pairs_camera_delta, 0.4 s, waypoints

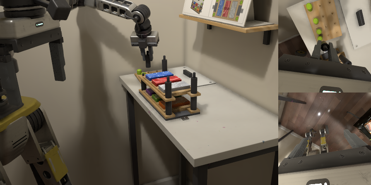R -177 -13 520, 5 93 37, -37 36 -86, 110. L 38 -154 1289, 15 74 65, 96 6 -29, 21. Base. Camera 465, -5 -93 -37

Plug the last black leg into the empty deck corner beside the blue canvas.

R: position x=+0 y=+0 z=+0 | L: position x=-21 y=+13 z=-80 rotation rx=+0.3 ry=+7.6 rz=+3.2 grip=-8
